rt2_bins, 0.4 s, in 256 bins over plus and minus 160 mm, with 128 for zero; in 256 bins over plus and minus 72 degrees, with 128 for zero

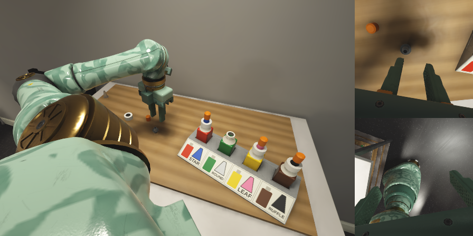R 366 -319 267, 0 1 -100, -22 -98 -1, 110. L 251 505 107, -1 -1 -100, 40 -92 0, 33. Base. Head 63 42. Camera 112 75 496, 33 66 -67, 89 -45 0

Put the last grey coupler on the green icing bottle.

0 128 128 128 128 128 128 0 122 137 99 128 128 142 178 128 128 128 128 128
